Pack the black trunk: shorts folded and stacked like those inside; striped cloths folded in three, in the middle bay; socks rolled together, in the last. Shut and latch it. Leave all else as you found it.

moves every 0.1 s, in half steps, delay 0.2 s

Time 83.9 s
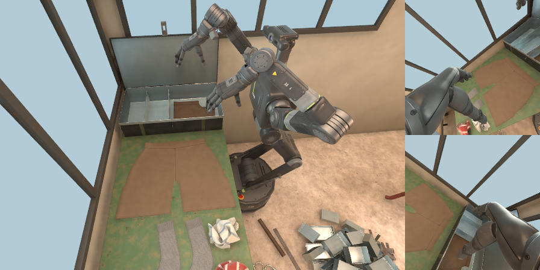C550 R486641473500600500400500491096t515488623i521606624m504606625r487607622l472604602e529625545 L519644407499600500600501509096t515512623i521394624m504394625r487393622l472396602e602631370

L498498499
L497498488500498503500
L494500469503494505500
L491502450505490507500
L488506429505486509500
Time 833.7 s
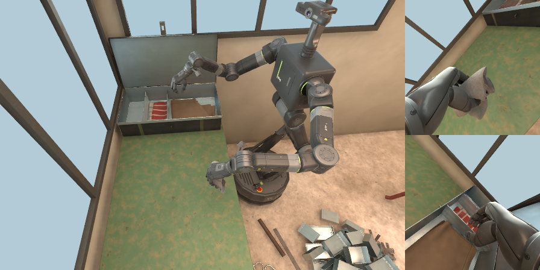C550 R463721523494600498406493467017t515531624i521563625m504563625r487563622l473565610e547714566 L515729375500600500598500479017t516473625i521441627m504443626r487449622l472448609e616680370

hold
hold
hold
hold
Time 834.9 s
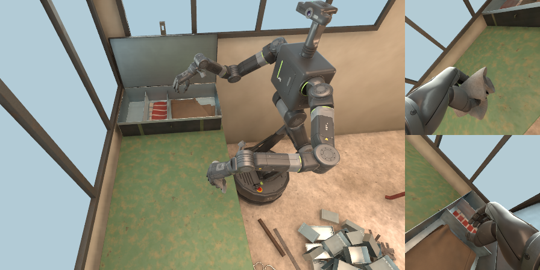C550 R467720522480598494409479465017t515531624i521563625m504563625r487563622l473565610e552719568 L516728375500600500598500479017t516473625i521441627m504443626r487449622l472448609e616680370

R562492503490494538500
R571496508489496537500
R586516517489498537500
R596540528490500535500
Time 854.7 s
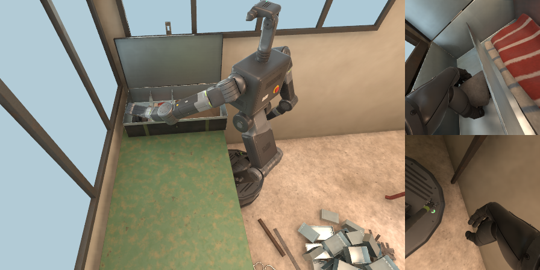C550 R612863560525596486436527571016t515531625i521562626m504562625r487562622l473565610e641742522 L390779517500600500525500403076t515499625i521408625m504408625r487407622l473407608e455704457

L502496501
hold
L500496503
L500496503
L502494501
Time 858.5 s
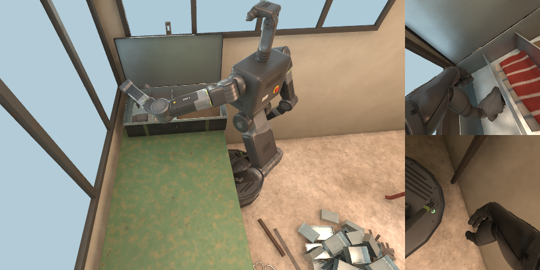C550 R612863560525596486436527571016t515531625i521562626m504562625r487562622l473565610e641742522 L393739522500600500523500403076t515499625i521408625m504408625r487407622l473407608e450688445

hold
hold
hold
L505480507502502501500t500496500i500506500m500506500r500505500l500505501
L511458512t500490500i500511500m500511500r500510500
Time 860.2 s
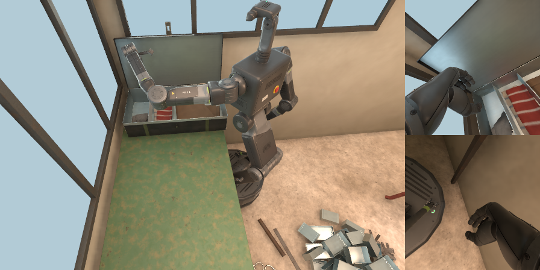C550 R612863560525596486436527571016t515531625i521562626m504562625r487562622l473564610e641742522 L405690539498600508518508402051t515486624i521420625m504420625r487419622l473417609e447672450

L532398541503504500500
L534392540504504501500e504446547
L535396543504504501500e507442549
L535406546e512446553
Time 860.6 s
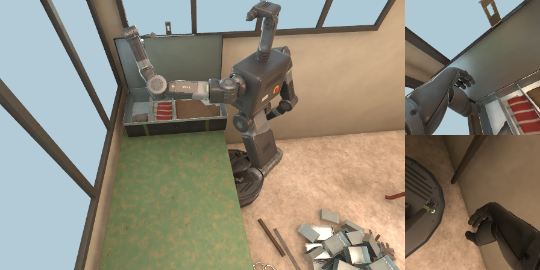C550 R612863560525596486436527571016t515531625i521562626m504562625r487562622l473565610e641742522 L412670547499599510516510402052t515486624i521420625m504420625r487419622l473417609e447664459

L531426551503504500500e515454552
L528444555503504502500
L521466563502504501500
L518486571502502501500
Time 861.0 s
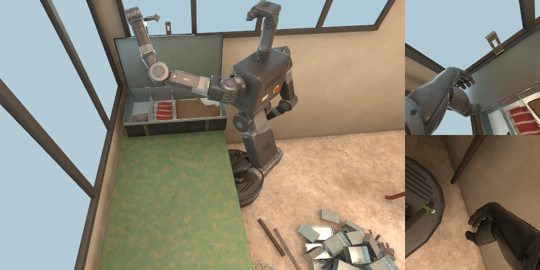C550 R612863560525596486435527571016t515531625i521562626m504562625r487562622l473565610e641742522 L418653556499599513513513402052t515486624i521420625m504420625r487419622l473417609e449653470

L512500584502502501500
L508504593502504501500
L506506586
L503508567
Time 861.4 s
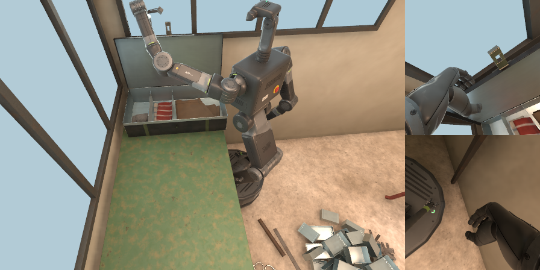C550 R612863560525596486436527571016t515531625i521562626m504562625r487562622l473565610e641742522 L421650571498599514511514402052t515486624i521420625m504420625r487419622l473417609e453648483

L500504536
hold
L497498498
hold
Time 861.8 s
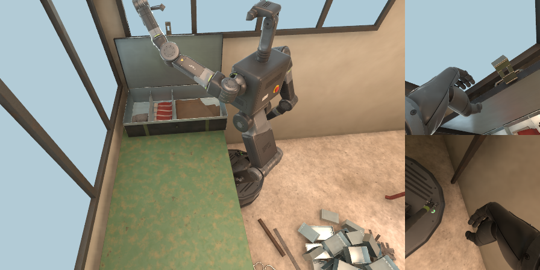C550 R612863560525596486435527571016t515531625i521562626m504562625r487562622l473564610e641742522 L422651583499599513510513401052t515486624i521420625m504420625r487419622l473417609e460644497

hold
hold
L502506501t500497500i500503500m500503500r500503500l500504500
L501514498498500499500t500491500i500508500m500508500r500509500l500510500
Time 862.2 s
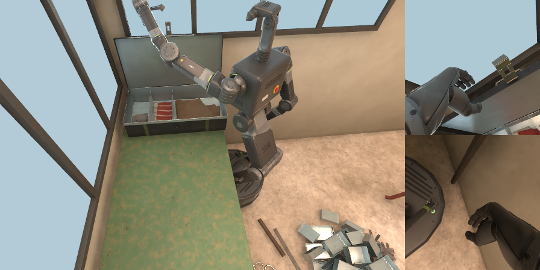C550 R612863560525596486435527571016t515531625i521562626m504562625r487562622l473565610e641742522 L422651583498599514510514401052t515486624i521420625m504420625r487419622l473417609e460644497

L500522497t500498500i500502500m500501500r500506500l500506500
L500528497498502499500t501489498i500505499m500502499r500505500l500504500
L500532497497502500500t500499500i500503500m500502500r500503500l500503500
L501532496t500497500i500505500m500504500r500504500l500504500
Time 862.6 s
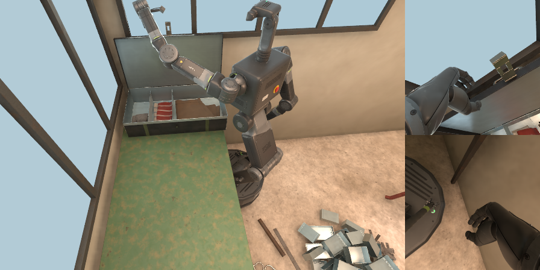C550 R612863560525596486435527571016t515531625i521562626m504562625r487562622l473565610e641742522 L422655583499599513510513401042t515481624i521424625m504424625r487426622l473425609e459646496

L501534496497500500500t500499501i500504501m500504501
L500532497t500497500i500503500m500504500
L501526498498500499500t500490498i500506499m500503499
L501518498498500499500t502477493i499513496m500506498
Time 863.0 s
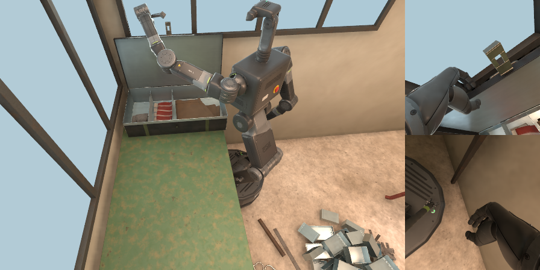C550 R612863560525596486436527571016t515531625i521562626m504562625r487562622l473565610e641742522 L422662582499599511509511401033t515477624i521430626m504428625r487430622l473429609e457651493

L501510498t500498500i500502500m500501500
Lt499509502i500495501
Lt499514504i501491502
Li500496501
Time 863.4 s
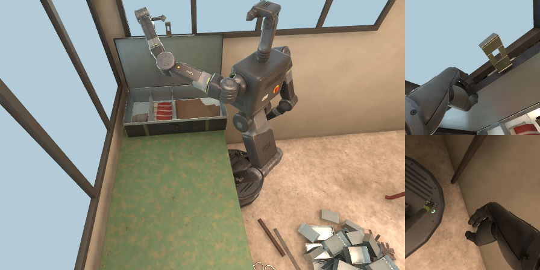C550 R612863560525596486436527571016t515531625i521562626m504562625r487562622l473565610e641742522 L422666582499599510509510401016t516465622i521437624m504432624r487430622l473429609e455654492

Li500499500
Li500501500
hold
L502496494t500499500
L502494484503500500500e488500473
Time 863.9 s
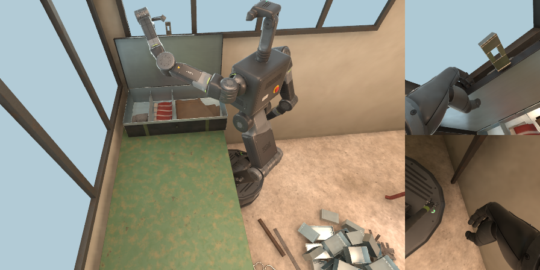C550 R612863560525596486436527571016t515531625i521562626m504562625r487562622l473565610e641742522 L422665581499599510509510401030t515476625i521431626m504431625r487430622l473429609e455654492

L502494471504500501500
L503496461507500501500
L504498457507500501500
L504500457506500499500
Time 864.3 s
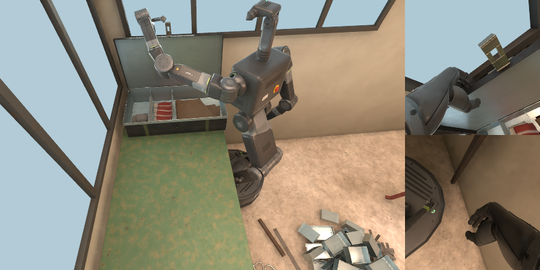C550 R612863560525596486436527571016t515531625i521562626m504562625r487562622l473564610e640742522 L423665578498599512509513401029t515475625i521431626m504431625r487430622l473429609e453654488

L504502460504502501500
L504504463503500500500
L504504463504500498500
L504504463506500499500
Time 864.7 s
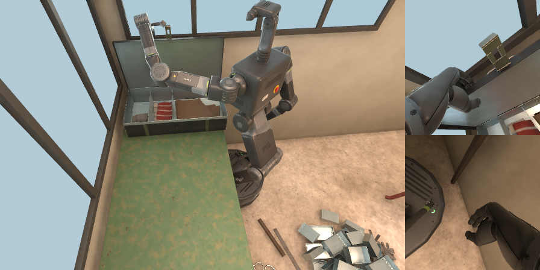C550 R612863560525596486436527571016t515531625i521562626m504562625r487562622l473564610e640742522 L423665569498599517509517402029t515475625i521431626m504431625r487430622l473429609e449659477

L503506461
L504506463504500501500
L504508463506500499500t500499499
L504508463506502499500
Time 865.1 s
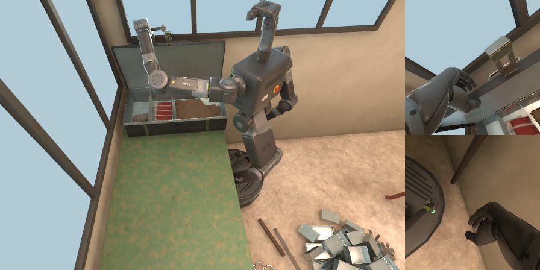C550 R612863560525596486436527571016t515531625i521562626m504562625r487562622l473564610e640742522 L424666561498598520509520402030t515476625i521431626m504431625r487430622l473429609e447663467

L503510464
L505508465503500500500t500498500
L504508473503500500500
L502506481503500500500t499497500
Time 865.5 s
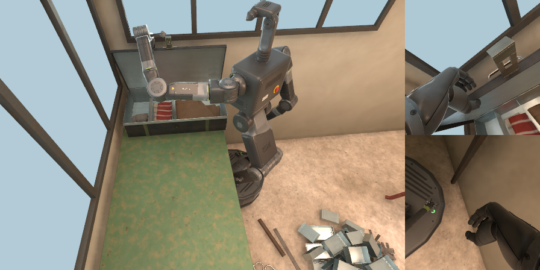C550 R612863560525596486436527571016t515531625i521562626m504562625r487562622l473565610e640742522 L424668553498597523508523403031t515477624i521431626m504431625r487430622l473429609e447666458

hold
L502500501t499496499
hold
hold
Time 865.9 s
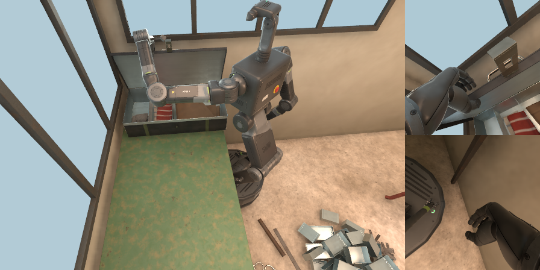C550 R612863559525596486436527571016t515531625i521562626m504562625r487562622l473565610e640742522 L425670549498597525509525404031t515477625i521431626m504431625r487430622l473429609e447668452

hold
L501502493502500501500t500504500i500494500m500494501r500494500l500494500
L502506481t500510500i500490500m500490501r500490500l500489500
L503512467504500501500t500511500m500491500
L504518460507500501500t500508500
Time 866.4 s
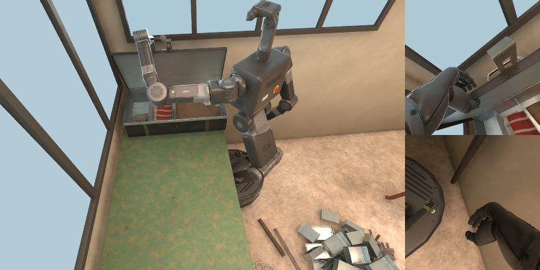C550 R612863560525596486436527571016t515531625i521562626m504562625r487562622l473564610e640742522 L425670549498597526509526404032t515476624i521430626m504429625r487429622l473427609e447669451

L505522455507500501500
L505522455506500499500
L505524458506500499500t500497500
L504526460507500501500t500495500
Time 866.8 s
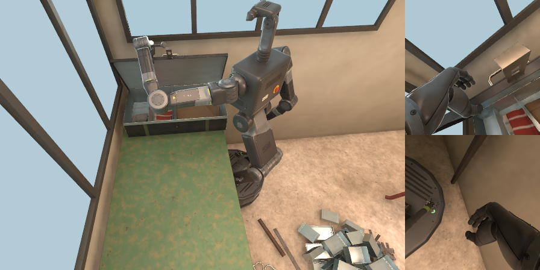C550 R612863559525596486436527571016t515531625i521562626m504562625r487562622l473564610e640742522 L426673541497595530509530405055t515491624i521421626m504421625r487421622l473418609e449672440

L506528461507502501500t499494500
L504530460507502501500t499493500
L504530463506500499500t499493500
L503532464506500499500t500493499
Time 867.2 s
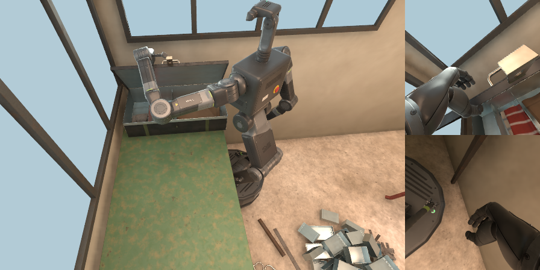C550 R612863559525596486435527571016t515531625i521562626m504562625r487562622l473564610e640742522 L427679532496594534508535407055t515491624i521421626m504421625r487420622l473418609e453674427

L503534464506500499500t500492499
L502536466507500501500
L503536467507500501500t499493500
L504534470506500499500t499494500
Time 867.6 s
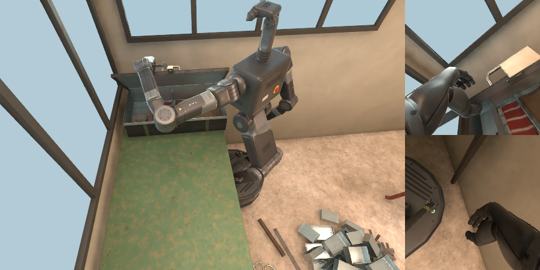C550 R612863559525596486435527571016t515531625i521562626m504562625r487562622l473564610e640742523 L427686523496592539508539408052t515487624i521421626m504421625r487420622l473418609e459673415

L501530476504500498500
L501522486503502500500
L501510496t500494500
hold
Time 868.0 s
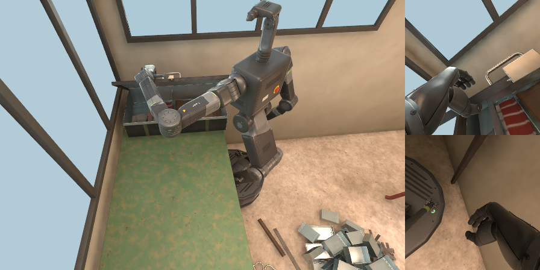C550 R612863559525596486435527571016t515531625i521562626m504562625r487562622l473565610e640742523 L428693516496590543509543410051t515486624i521421626m504421625r487420622l473418609e465669407

L498498506500500500500
hold
hold
Lt499493500
hold
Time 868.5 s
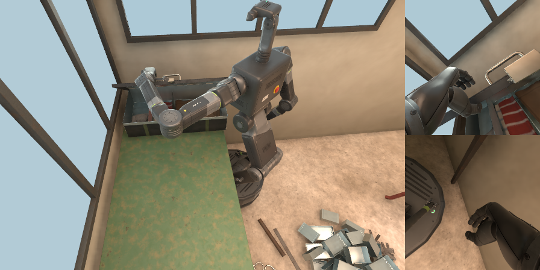C550 R612863560525596486435527571016t515531625i521562626m504562625r487562622l473565610e640742523 L428695515496590544508544411050t515486624i521421626m504421625r487420622l473418609e466668405

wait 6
Le502502501
Le502502501
Le500502500
Lt499493500e502500501
Le502500501
L499498507e502500501
L500504503e504496495
L501512496503500500500e512488489
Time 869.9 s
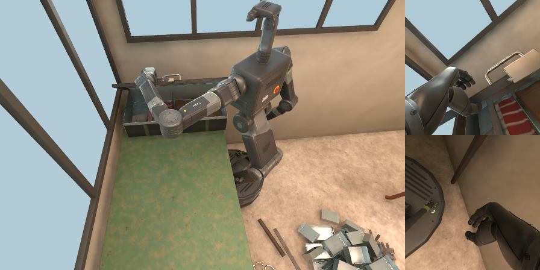C550 R612863559525596486436527571016t515531625i521562626m504562625r487562622l473564610e641742522 L428695514496590544508544411050t515486625i521421626m504421625r487420622l473418609e466668405

Re498498499 L500522487504500501500e515606497
Re498500499 L499532482504500501500e522646497
L502540478507500501500t499494499e523564477
L509560476510502497500e526556474
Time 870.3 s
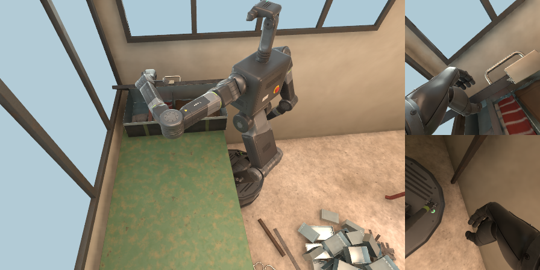C550 R612863560525596486435527571016t515531625i521562626m504562625r487562622l473565610e640742523 L428697512496589544508545411050t515485625i521421626m504421625r487420622l473418609e468666403

L514574476514504496500
L517582475515506497500
L517586478515506497500t499495499
L515580481514504498500t500495499
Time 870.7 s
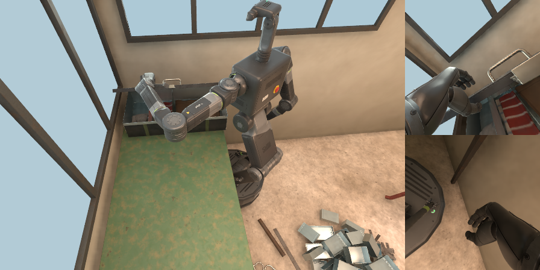C550 R612863559525596486436527572016t515531625i521562626m504562625r487562622l473564610e640742523 L427700507493589545509546412049t515485624i521421626m504421625r487420622l473418609e471669400

L510560485508502499500
L503544487506500499500t502493500
L503540490506500499500
L502542488504500501500t502492500
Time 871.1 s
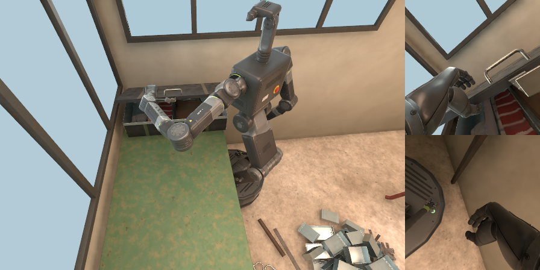C550 R612863559525596486435527571016t515531625i521562626m504562625r487562622l473565610e640742523 L429714502495585553508553416052t513487624i521421626m504421625r487420622l473418609e477679396

L503542490506502502500
L502544491506502502500t503491500
L501544493506500499500t503490500
L501544496504500501500e498478496
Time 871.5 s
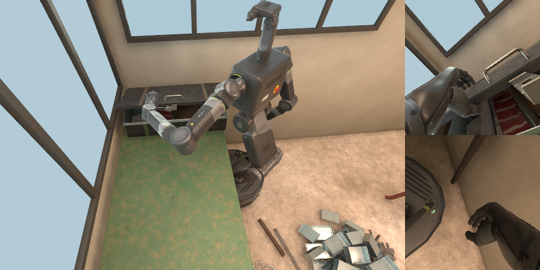C550 R612863559525596486435527571016t515531625i521562626m504562625r487562622l473565610e640742523 L430723499495582557507557418052t513488624i521421626m504421625r487420622l473418609e480684395

Re502502494 L501544496504500501500t503490500e512510492
Re498498499 L502544497504500501500e525518484
Re490492503 L500534503507502501500t502490500e522506485
Re489492504 L497534508511504499500e519504489
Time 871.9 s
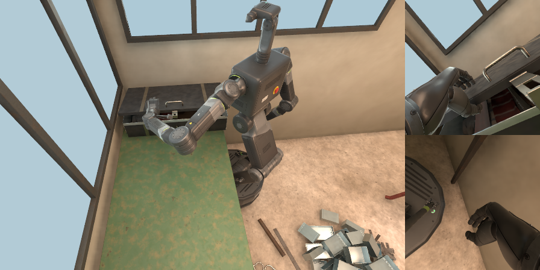C550 R612863559525596486436527571016t515531625i521562626m504562625r487562622l473564610e642743522 L430734496494581559508559420051t515487624i521421626m504421625r487420622l473418609e479683395

Re489494504 L494528511e516504490
Re490494503 Le516504490
Re490494503 L494528511e516504490
Re492494504 Le516504490
Re492494504 Lt501492499e516504490
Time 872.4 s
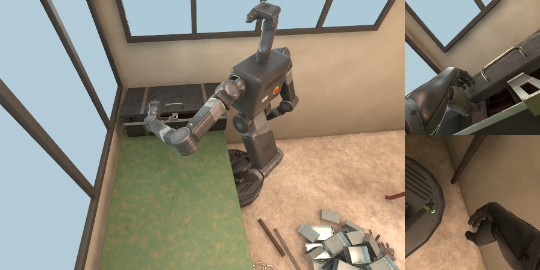C550 R612863560525596486436527571016t515531625i521562626m504562625r487562622l473565610e642743522 L430736495492582557509558419050t516485625i521421626m504421625r487420622l473418609e480683394

Re492494504 Le516504490
Re492494504 Le516504490
Re492494504 Lt500493499e516504490
Re492494504
Re492494504
Re492494504
Re492494504
Re492494504
Re492494504
Re492494504 Lt500494500
Re492494504 Li500488500m500489500r500488500l502501501
Re492494504 Li499491500m500484501r500484500l502489497
Re492494504 Li500484498m500484500r500484499l499486496
Re492494504 Li501484497m500483499r499484497l497487496
Re492494504 Li502484497m500483498r499484496l496487495
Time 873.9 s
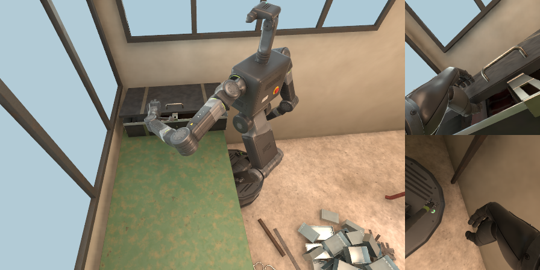C550 R612863559525596486436527571016t515531625i521562626m504562625r487562622l473565610e642743522 L431736495492582557509558419060t515486625i521412626m504411626r487410622l474415609e480683394

Re492494504 Li502484495m500483497r499484495l497487494
Re492494504 Li501484494m500484495r499487496l497488493
Re492494504 Li501486494m500487496r499491497l497489493
Re492494504 Li500491496m500491497r499493498
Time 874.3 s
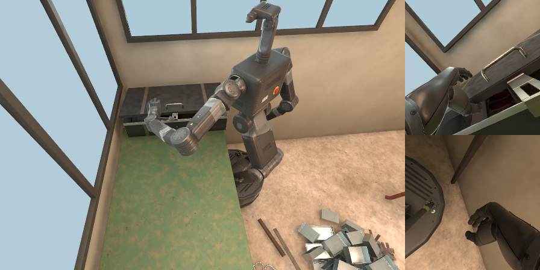C550 R612863559525596486436527571016t515531625i521562626m504562625r487562622l473565610e642743522 L431736495492582557509558419081t515486625i523392622m504389624r486389618l470396602e480683394

Re492494504 Lt501492499i500494497m500494499r500494498
Re492494504 Li500495497m500495499r500495498
Re492494504 Li501496498m500495499r500495498
Re492494504 Lm500496499
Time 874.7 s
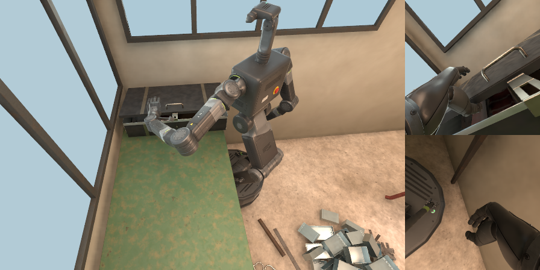C550 R612863559525596486436527571016t515531625i521562626m504562625r487562622l473565610e642743522 L431736495492582557509558419096t515486625i523377616m504374620r485378615l467385595e480683394

Re492494504
Re492494504
Re492494504
Re492494504 Le516504490
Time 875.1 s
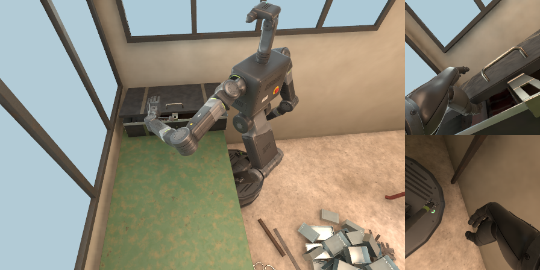C550 R612863560525596486436527571016t515531625i521562626m504562625r487562622l473565610e642743522 L431736495492581557509558419096t516485624i524373613m504368618r485373612l467385595e480683394

Re492494504 L494530508511504499500e516504490
Re492494504 L494528511507502501500e515502491
Re492494504 L494528511502498501500
Re492494504 L496526512494494501500e504492495
Re492494504 L497516513492492501500
Re492494504 L496502515489490501500
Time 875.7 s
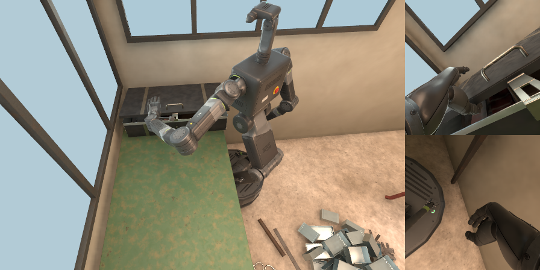C550 R612863559525596486436527571016t515531625i521562626m504562625r487562622l473565610e642743522 L430738495491583554510555417096t516485624i524373613m504368618r485373612l467385595e479682394

L499500514483490502500
L500500510482490503500
L500508510480490502500
L500510510480488502500
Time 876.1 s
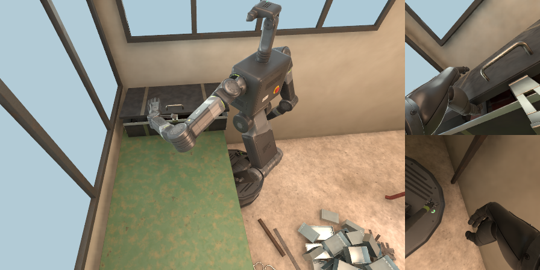C550 R612863559525596486435527571016t515531625i521562626m504562625r487562622l473565610e641742522 L430739496487587547515548414096t516487624i524373613m504368618r485373613l467385595e477678395

L500512510483490502500
L500510510488492503500
L500506510
hold
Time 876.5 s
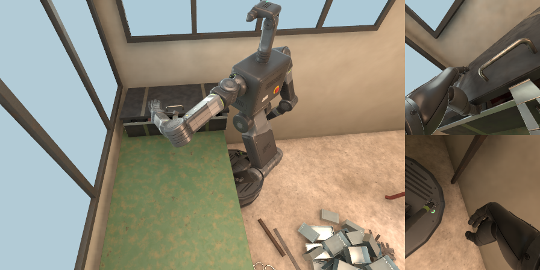C550 R612863559525596486435527571016t515531625i521562626m504562625r487562622l473564610e641742523 L430742496483592535521538410096t514487624i524373613m504368618r485373613l467385595e474672397

L499498507497500500500
hold
hold
hold
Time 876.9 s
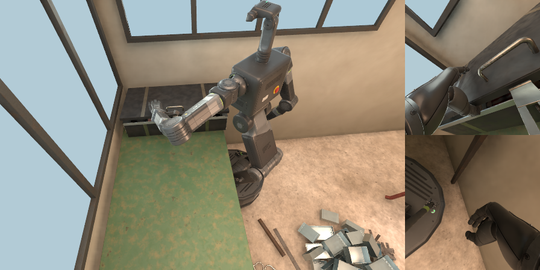C550 R612863559525596486435527571016t515531625i521562626m504562625r487562622l473565610e641742523 L430743496482593533521537409096t514488624i524373613m504368618r485373613l467385595e473670398

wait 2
L501498506
L500502503
L499504502
L500506500
L500508497
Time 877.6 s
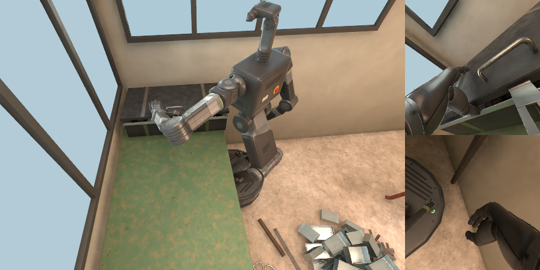C550 R612863559525596486436527571016t515531625i521562626m504562625r487562622l473564610e641742523 L430744496482593533521536409096t514488624i524373613m504368618r485373613l467385595e473670399

L499508494
L501510493
L501512496t501494500
L500516497
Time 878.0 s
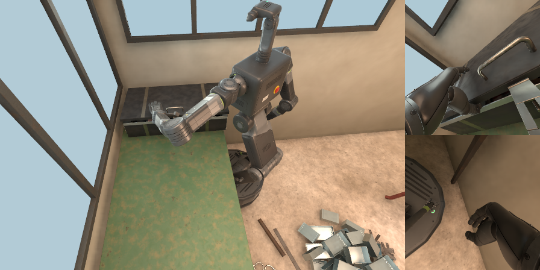C550 R612863559525596486435527572016t515531625i521562626m504562625r487562622l473565610e641742523 L430745494481593533521537409096t515484624i524373613m504368618r485373613l467385595e473671398

L500520497
L501524498
L502526501
L500522500
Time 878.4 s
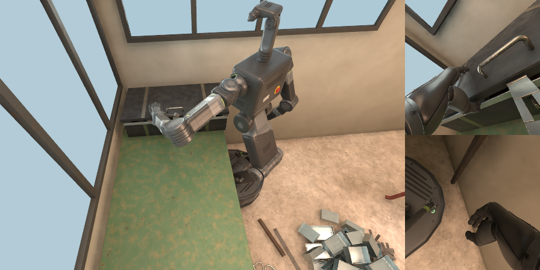C550 R612863559524596486435527571016t515531625i521562626m504562625r487562622l473565610e641742522 L430746493481593533521536409090t516475622i524373613m504368618r485373613l467385595e474672398

L501520496
L501524493
L500528490
L500528487
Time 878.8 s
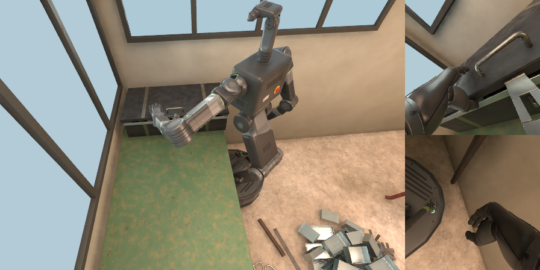C550 R612863560524596486435527571016t515531625i521562626m504562625r487562622l473565610e640742522 L430748493481593533521537409083t515468621i524373613m504368618r485373613l467385595e473673398

L500528484
L500526484
L501524480
L500522477
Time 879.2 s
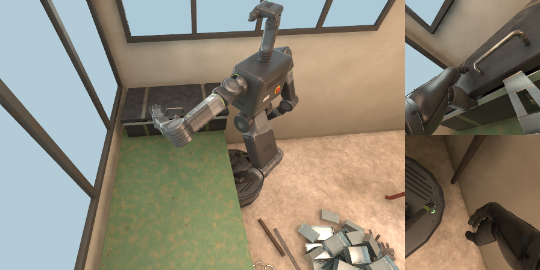C550 R612863560524596486435527571016t515531625i521562626m504562625r487562622l473565610e640742523 L430749492481593533521537409076t515462618i524373613m504368618r485373613l467385595e473674398

L500520474
L500516477
L502514478
hold
